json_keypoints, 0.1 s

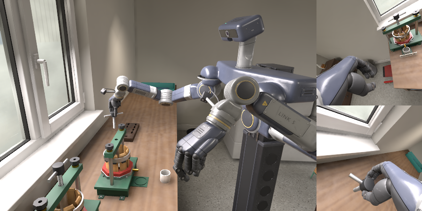R 583 -459 271, 1 0 -100, 35 -94 0, 28, tips 15 24 124, 23 67 125, 6 65 125, -10 42 56, -22 41 51. L 397 380 404, 0 0 -100, -98 -17 0, 16, tips 15 -31 125, 24 -63 125, 6 -63 125, -10 -41 66, -21 -39 60. Base. Camera 576 818 735, -20 -93 -31, -98 21 1
{"right": {"points": [581.1, -459.8, 391.3, 574.4, -437.0, 271.3, 591.1, -481.6, 271.3], "thumb": [15.0, 23.7, 124.0], "index": [23.4, 67.2, 125.3], "middle": [6.1, 65.4, 125.0], "ring": [-10.1, 42.2, 56.2], "little": [-21.8, 41.4, 50.7]}, "left": {"points": [396.7, 379.5, 523.6, 379.1, 376.5, 403.5, 414.8, 382.8, 403.6], "thumb": [15.2, -31.3, 124.8], "index": [23.9, -62.5, 125.3], "middle": [6.1, -62.6, 125.2], "ring": [-9.8, -40.6, 65.7], "little": [-21.1, -39.0, 59.5]}, "base": [0.0, 0.0, 0.000]}

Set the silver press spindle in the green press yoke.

{"right": {"points": [587.0, -412.7, 415.5, 580.8, -397.0, 295.6, 597.2, -425.3, 295.5], "thumb": [17.7, 50.7, 116.0], "index": [21.5, 52.6, 120.5], "middle": [5.8, 52.8, 120.1], "ring": [-10.5, 41.7, 56.8], "little": [-21.4, 41.5, 50.7]}, "left": {"points": [396.5, 379.8, 523.8, 378.8, 376.8, 403.7, 414.9, 383.1, 403.8], "thumb": [15.4, -32.0, 124.8], "index": [23.9, -62.6, 125.3], "middle": [6.0, -63.3, 125.2], "ring": [-9.8, -40.7, 65.9], "little": [-20.8, -38.9, 59.5]}}
